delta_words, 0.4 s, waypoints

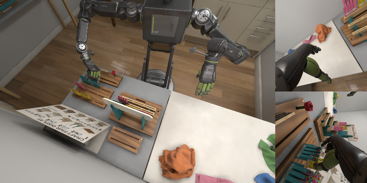R -350 760 503, -26 72 -65, 93 0 -37, 45, tips 15 6 124, 15 88 125, 6 44 74, -10 40 66, -21 39 59. L 323 640 376, 0 100 0, 21 0 98, 96, tips 15 12 123, 21 -106 124, 4 -106 125, -13 -107 122, -28 -104 102. Base. Camera 876, -3 88 47, 100 3 0

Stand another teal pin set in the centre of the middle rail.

R down 8 tipaway 0 close 4t500505500i500495500m500500500r500500500l500500499 L right 0 B500500500
